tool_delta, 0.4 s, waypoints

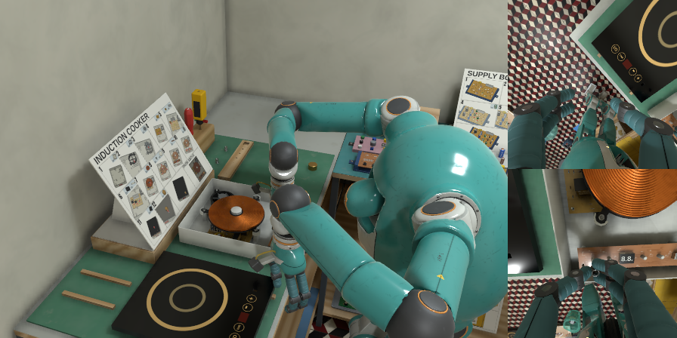R 76 880 1034, 0 100 0, 32 1 95, 0, tips 0 -9 145, 12 7 147, -12 9 147. L 69 777 707, 0 100 1, -44 -1 90, 51, tips 0 35 145, 12 -33 146, -12 -34 146. Base. Camera 976, 0 55 83, 100 -1 0

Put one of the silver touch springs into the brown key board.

R500501506500500500501t500504498i500497499m500495498 L500500500500500500501t500499500i500500500m500500500 B500500500
